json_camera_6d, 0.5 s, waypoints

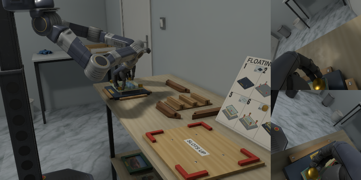R -85 -17 1480, 5 96 29, -78 -15 61, 20, tips 14 28 125, 24 64 126, 7 63 126, -10 40 66, -21 39 59. L -31 -81 1683, 5 96 29, 56 22 -80, 23, tips 15 -26 124, 24 -63 126, 6 -64 126, -10 -40 66, -21 -39 60. Base. Camera 463, -5 -96 -28
{"right": {"position": [-0.085, -0.017, 1.480], "rotation": [-0.629, 0.251, -0.736, -0.776, -0.146, 0.614], "gripper": 0.020, "thumb": [0.014, 0.028, 0.125], "index": [0.024, 0.064, 0.126], "middle": [0.007, 0.063, 0.126], "ring": [-0.010, 0.040, 0.066], "little": [-0.021, 0.039, 0.059]}, "left": {"position": [-0.031, -0.081, 1.683], "rotation": [0.830, -0.196, 0.521, 0.555, 0.216, -0.803], "gripper": 0.023, "thumb": [0.015, -0.026, 0.124], "index": [0.024, -0.063, 0.126], "middle": [0.006, -0.064, 0.126], "ring": [-0.010, -0.040, 0.066], "little": [-0.021, -0.039, 0.060]}, "base": [0.000, 0.000, 0.000]}

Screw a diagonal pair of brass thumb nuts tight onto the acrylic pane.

{"right": {"position": [-0.086, -0.014, 1.479], "rotation": [-0.999, 0.039, 0.030, 0.018, -0.279, 0.960], "gripper": 0.002, "thumb": [0.018, 0.053, 0.116], "index": [0.022, 0.053, 0.121], "middle": [0.006, 0.054, 0.121], "ring": [-0.010, 0.040, 0.062], "little": [-0.020, 0.040, 0.055]}, "left": {"position": [-0.031, -0.080, 1.682], "rotation": [0.947, 0.047, -0.317, -0.316, 0.288, -0.904], "gripper": 0.003, "thumb": [0.017, -0.050, 0.117], "index": [0.022, -0.051, 0.122], "middle": [0.006, -0.052, 0.120], "ring": [-0.010, -0.040, 0.061], "little": [-0.020, -0.040, 0.055]}, "base": [0.000, 0.000, 0.000]}
